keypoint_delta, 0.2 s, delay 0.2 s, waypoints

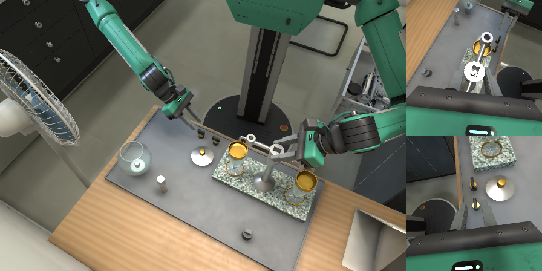R -27 841 591, 62 71 -34, -47 -1 -88, 28. L 198 688 392, -68 71 19, 27 -1 96, 37. Base. Camera 925, 0 84 54, 100 0 0

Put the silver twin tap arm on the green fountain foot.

R500500500499500500499501500 L499510499501501491505501510 B500500500
